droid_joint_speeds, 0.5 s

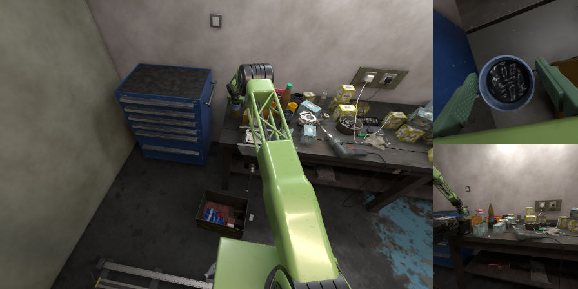R joints -15 75 57 -24 23 -141, 1190 257 108, 47 -4 -88, -9 -100 0, 84. Torso joints 878. Base. Camera 17 208 995, 64 11 -76, 17 -99 0

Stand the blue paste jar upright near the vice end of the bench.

[-0.01, -0.20, 0.19, 0.00, 0.01, 0.01, 0.20, 0.000, 0.000, 0.000, 0.000]
